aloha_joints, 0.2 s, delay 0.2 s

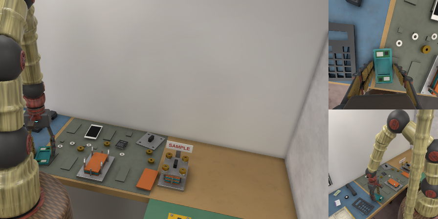R joints -40 7 41 110 -13 24 15, 356 245 26, 3 -9 -100, 61 -79 9, 65. Torso joints 206. Base. Camera -430 -691 883, 78 41 -47, 52 -85 12
[-0.706, 0.128, 0.719, 1.922, -0.227, 0.415, 0.256, 0.50, 0.206, 0.000, 0.000, 0.000]

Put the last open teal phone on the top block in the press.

[-0.705, 0.129, 0.718, 1.921, -0.226, 0.416, 0.255, 0.41, 0.206, 0.000, 0.000, 0.000]
